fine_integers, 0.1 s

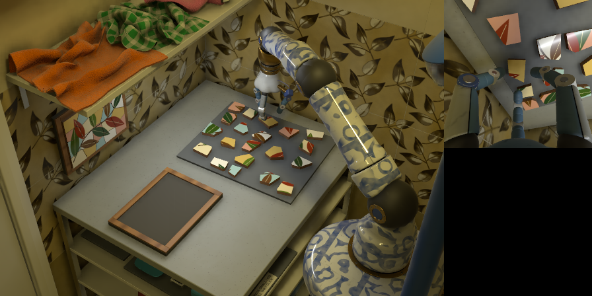R 560 -322 61, 0 -1 -100, 79 62 -1, 50, tips 0 -33 147, 28 16 147, -29 17 146. Base. Camera -162 1028 1206, 42 -63 -65, -84 -55 -1
56037,-32242,6058,13722,28228,-120,5011,0,-3334,14676,2832,1639,14677,-2863,1663,14643,0,0,0

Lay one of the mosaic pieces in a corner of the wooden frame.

56063,-32343,5499,13775,28149,-129,5004,0,-3331,14681,2862,1661,14685,-2819,1658,14689,20,-8,-3
